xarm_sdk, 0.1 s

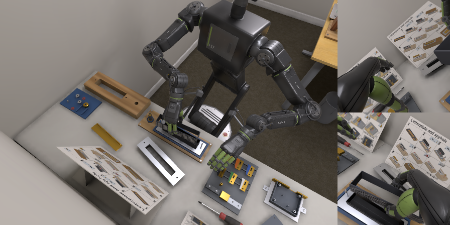R 516 116 156, -6 22 -97, 96 30 0, 41, tips 15 18 124, 23 74 125, 6 74 125, -10 43 56, -22 41 51. L 509 342 153, 51 -3 -86, -86 8 -51, 96, tips 15 12 123, 21 -106 124, 4 -106 125, -13 -107 122, -28 -104 102. Base. Camera 915 417 1007, -42 -38 -83, -70 71 3
right.set_servo_cartesian([516.0, 116.1, 155.9, 179.8, -13.2, 107.3])
right.set_gripper_position(364)
right.move_thumb(14.9, 17.6, 124.4)
right.move_index(23.3, 73.6, 125.2)
right.move_middle(6.4, 73.8, 125.0)
right.move_ring(-10.0, 42.5, 55.9)
right.move_little(-21.8, 41.5, 51.0)
left.set_servo_cartesian([509.4, 342.3, 153.0, -149.6, 0.6, -95.0])
left.set_gripper_position(850)
left.move_thumb(15.0, 12.0, 123.1)
left.move_index(21.1, -105.7, 124.2)
left.move_middle(4.0, -106.2, 125.3)
left.move_ring(-12.6, -106.9, 121.5)
left.move_little(-28.2, -104.4, 102.2)
base.move(0.0, 0.0, 0.0)

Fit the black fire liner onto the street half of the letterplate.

right.set_servo_cartesian([518.0, 115.8, 155.1, 179.9, -13.3, 107.2])
right.set_gripper_position(232)
right.move_thumb(16.3, 35.8, 120.4)
right.move_index(22.5, 63.4, 123.5)
right.move_middle(5.6, 64.7, 122.2)
right.move_ring(-10.5, 42.1, 56.3)
right.move_little(-21.1, 40.6, 51.7)
left.set_servo_cartesian([511.4, 342.0, 152.2, -149.7, 0.7, -95.0])
left.move_thumb(15.0, 11.9, 123.1)
base.move(-28.3, 36.2, -4.0)
